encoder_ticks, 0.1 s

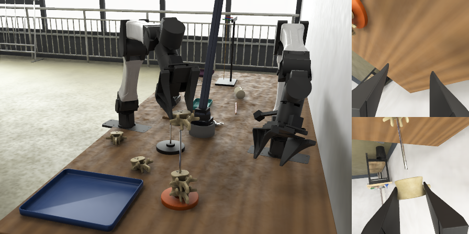R joints 47 28 61 34 94 3, 453 111 237, 63 57 -53, -67 74 1, 47. L joints -13 -18 125 45 80 25, 331 313 110, 49 -6 -87, -49 81 -33, 75. Camera 1216 448 538, -85 -39 -34, -42 91 1
2587,2361,2744,2431,3121,2085,47,1904,1847,3473,2556,2963,2333,75

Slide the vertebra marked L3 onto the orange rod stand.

2586,2360,2753,2422,3121,2085,43,1904,1847,3473,2556,2963,2333,75
